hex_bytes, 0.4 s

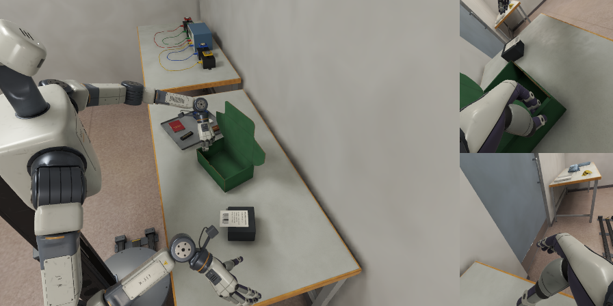R 54 811 314, 71 64 29, 37 0 -93, 96, tips 15 -12 123, 21 106 124, 4 106 125, -13 107 122, -28 104 102. L -131 926 1013, 0 100 -1, -30 1 95, 3, tips 20 -36 124, 22 -56 126, 7 -52 124, -10 -43 56, -22 -42 51. Base. Camera 1807, 0 69 73, 100 0 0

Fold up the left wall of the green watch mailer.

80080080080080080000080080080080080080080080080080080080080080080077D85F7FE806815993FFF7EC8BF87680E7888418037BF823800800800800800800800800800
